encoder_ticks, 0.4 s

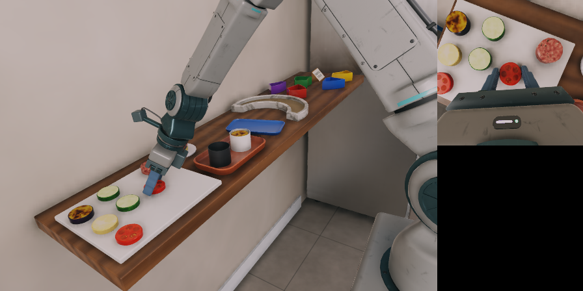R joints 22 35 21 111 21 11 128, 635 -4 29, 46 21 -86, 41 -91 -1, 50. Torso joints 533. Camera 115 419 414, 54 -73 -43, -83 -56 -10
2303,2441,2283,3309,2289,2175,3509,50,533

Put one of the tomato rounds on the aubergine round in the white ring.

2311,2385,2268,3309,2297,2230,3516,49,533
